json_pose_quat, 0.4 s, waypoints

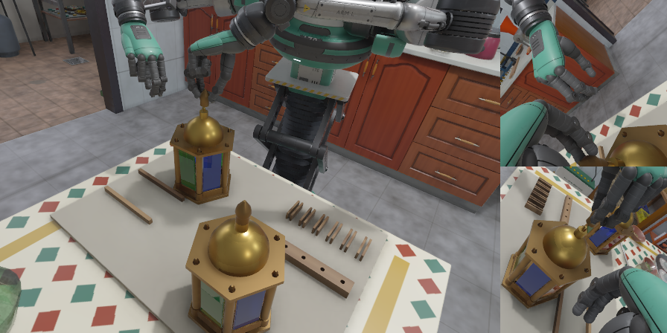R 484 -272 220, 5 -1 -100, 49 87 1, 30, tips 15 24 124, 24 69 125, 7 69 125, -10 41 65, -21 39 59. L 513 -108 261, 22 -10 -97, 2 100 -9, 14, tips 16 -31 125, 24 -60 126, 7 -60 126, -10 -43 57, -22 -41 52. Base. Camera 1015 194 515, -75 -28 -60, -41 91 10
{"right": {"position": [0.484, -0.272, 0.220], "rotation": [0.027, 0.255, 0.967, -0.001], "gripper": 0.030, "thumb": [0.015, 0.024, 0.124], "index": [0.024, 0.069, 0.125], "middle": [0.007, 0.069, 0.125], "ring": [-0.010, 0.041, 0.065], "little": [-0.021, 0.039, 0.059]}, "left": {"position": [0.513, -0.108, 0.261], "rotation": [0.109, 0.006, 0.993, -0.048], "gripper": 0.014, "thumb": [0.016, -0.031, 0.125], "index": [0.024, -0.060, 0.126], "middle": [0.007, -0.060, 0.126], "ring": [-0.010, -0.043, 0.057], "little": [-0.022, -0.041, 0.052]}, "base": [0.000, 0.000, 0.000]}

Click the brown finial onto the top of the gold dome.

{"right": {"ring": [-0.010, 0.040, 0.065]}, "left": {"position": [0.510, -0.112, 0.258], "rotation": [0.117, 0.007, 0.992, -0.042], "gripper": 0.000, "thumb": [0.017, -0.040, 0.123], "index": [0.022, -0.054, 0.124], "middle": [0.007, -0.056, 0.124], "little": [-0.021, -0.041, 0.053]}}
